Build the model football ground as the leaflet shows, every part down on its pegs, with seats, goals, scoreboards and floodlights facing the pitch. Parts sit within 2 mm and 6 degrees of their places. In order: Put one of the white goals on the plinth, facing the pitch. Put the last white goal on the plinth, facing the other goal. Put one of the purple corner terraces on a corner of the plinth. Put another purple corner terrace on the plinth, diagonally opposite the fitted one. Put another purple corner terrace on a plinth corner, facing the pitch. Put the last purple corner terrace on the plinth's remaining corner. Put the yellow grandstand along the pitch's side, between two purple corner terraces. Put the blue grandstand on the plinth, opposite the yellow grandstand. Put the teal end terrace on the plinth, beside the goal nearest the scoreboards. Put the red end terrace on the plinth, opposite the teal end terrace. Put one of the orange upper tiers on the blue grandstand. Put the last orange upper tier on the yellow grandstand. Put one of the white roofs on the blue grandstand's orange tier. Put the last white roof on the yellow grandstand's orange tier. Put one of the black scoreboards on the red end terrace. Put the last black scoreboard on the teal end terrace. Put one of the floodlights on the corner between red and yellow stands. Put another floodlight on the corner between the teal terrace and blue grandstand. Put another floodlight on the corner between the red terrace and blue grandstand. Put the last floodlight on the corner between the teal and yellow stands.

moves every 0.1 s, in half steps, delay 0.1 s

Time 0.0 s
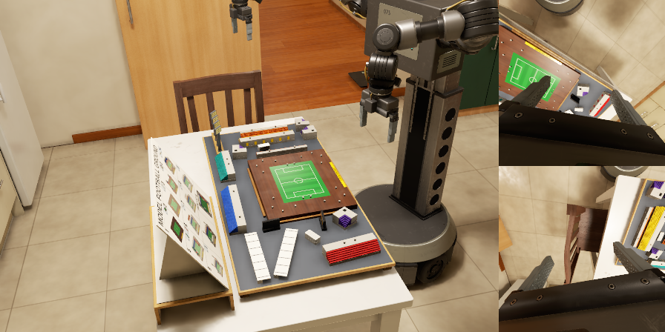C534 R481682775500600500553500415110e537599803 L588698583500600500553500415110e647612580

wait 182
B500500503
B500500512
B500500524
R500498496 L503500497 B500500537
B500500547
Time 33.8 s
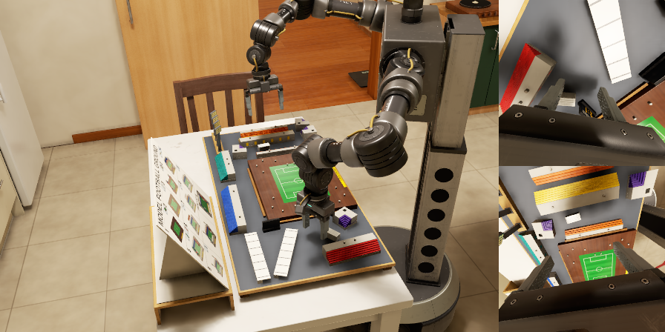C534 R503718667507599485597497526110e540633721 L537754537500600500434500576062e569655494

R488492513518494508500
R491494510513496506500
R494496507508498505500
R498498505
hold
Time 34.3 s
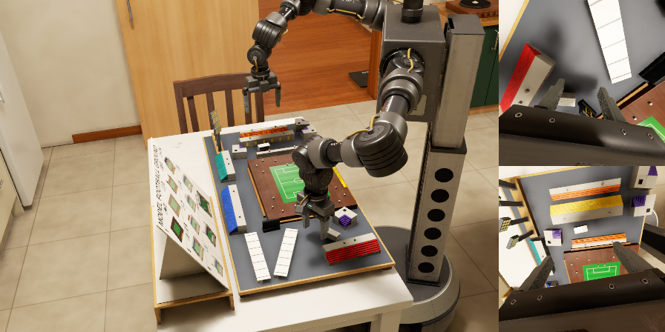C534 R500717670500600499595500530110e541627713 L537754537500600500434500576062e569655494

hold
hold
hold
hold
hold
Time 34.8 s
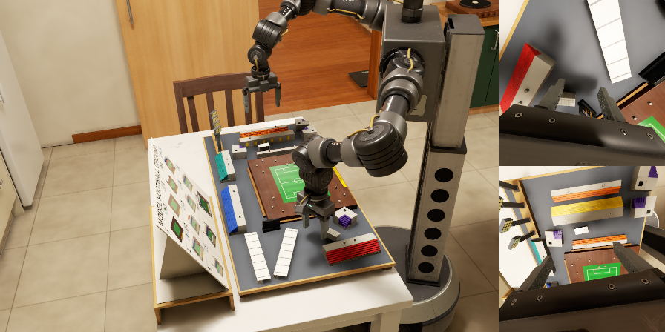C534 R500716670500600500595500530110e541627713 L537754537500600500434500576062e569655494

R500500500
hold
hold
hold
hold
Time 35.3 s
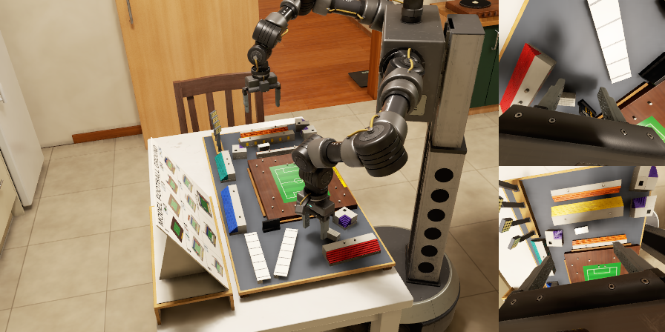C534 R500716670500600500595500530110e541627713 L537754537500600500434500576062e569655494

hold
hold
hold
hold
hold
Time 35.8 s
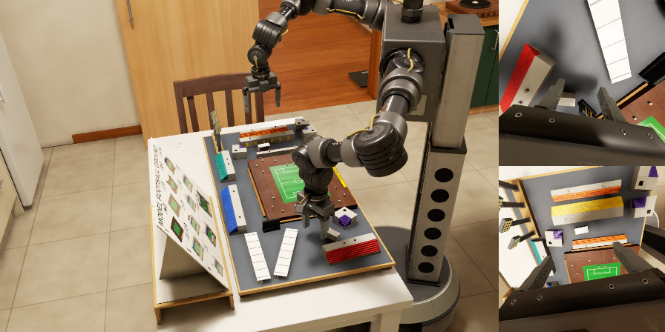C534 R500717670500600500595500530110e541627713 L537754537500600500434500576062e569655494

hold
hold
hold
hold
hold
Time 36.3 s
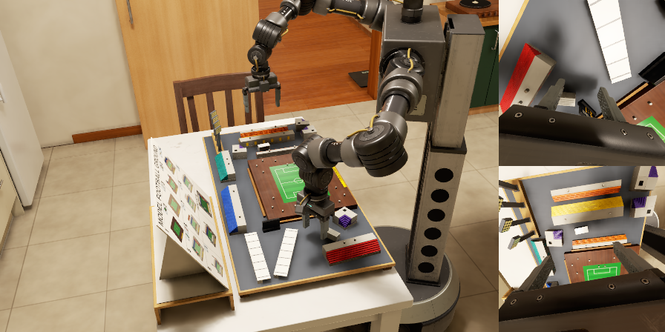C534 R500716670500600500595500530110e541627713 L537754537500600500434500576062e569655494

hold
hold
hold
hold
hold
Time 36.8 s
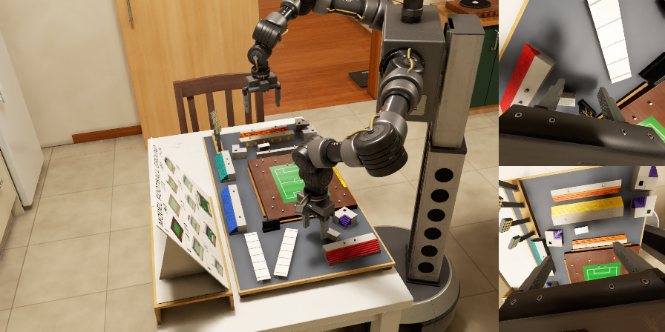C534 R500716670500600500595500530110e541627713 L537754537500600500434500576062e569655494

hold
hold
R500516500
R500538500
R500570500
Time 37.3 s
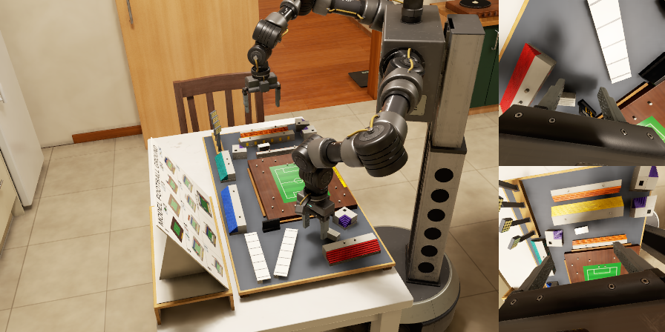C534 R500717670500600500595500530110e540628713 L537754537500600500434500576062e569655494

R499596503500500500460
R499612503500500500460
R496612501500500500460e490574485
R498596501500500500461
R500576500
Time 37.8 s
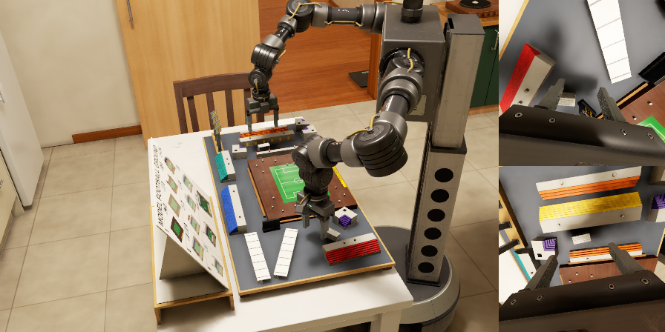C534 R500741670501600500595500530087e537644711 L537754537500600500434500576062e569655494

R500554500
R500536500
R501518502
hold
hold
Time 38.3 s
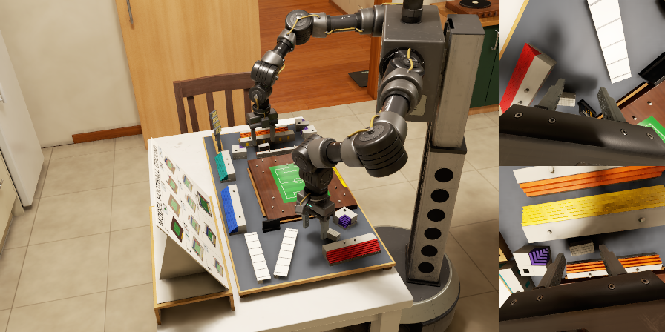C534 R500754670500600500595500530062e537654709 L537754537500600500434500576062e569655494

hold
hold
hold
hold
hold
